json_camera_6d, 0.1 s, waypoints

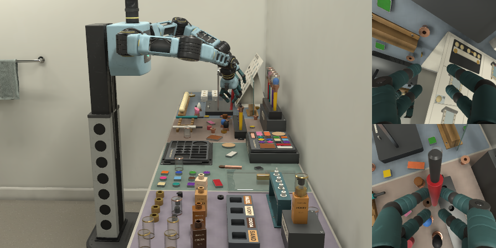R 222 -127 2172, 17 71 68, 93 11 -35, 13, tips 19 -13 131, 19 16 131, -19 14 130, -19 -13 131. L 296 -232 2475, 47 76 45, -44 -23 87, 36, tips 19 26 131, 19 -26 131, -19 -26 131, -19 27 131. Base. Camera 1424, -2 -96 -27
{"right": {"position": [0.222, -0.127, 2.172], "rotation": [0.323, -0.694, 0.644, 0.932, 0.113, -0.345], "gripper": 0.013, "thumb": [0.019, -0.013, 0.131], "index": [0.019, 0.016, 0.131], "middle": [-0.019, 0.014, 0.130], "ring": [-0.019, -0.013, 0.131]}, "left": {"position": [0.296, -0.232, 2.475], "rotation": [-0.765, 0.602, -0.230, -0.444, -0.233, 0.865], "gripper": 0.036, "thumb": [0.019, 0.026, 0.131], "index": [0.019, -0.026, 0.131], "middle": [-0.019, -0.026, 0.131], "ring": [-0.019, 0.027, 0.131]}, "base": [0.000, 0.000, 0.000]}

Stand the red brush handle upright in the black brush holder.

{"right": {"position": [0.248, -0.114, 2.195], "rotation": [0.148, -0.846, 0.512, 0.977, 0.044, -0.210], "gripper": 0.010, "thumb": [0.019, -0.012, 0.131], "index": [0.019, 0.014, 0.131], "middle": [-0.019, 0.014, 0.130], "ring": [-0.019, -0.013, 0.131]}, "left": {"position": [0.295, -0.232, 2.476], "rotation": [-0.766, 0.600, -0.232, -0.446, -0.236, 0.863], "gripper": 0.036, "thumb": [0.019, 0.026, 0.131], "index": [0.019, -0.026, 0.131], "middle": [-0.019, -0.027, 0.131], "ring": [-0.019, 0.027, 0.131]}, "base": [0.000, 0.000, 0.000]}
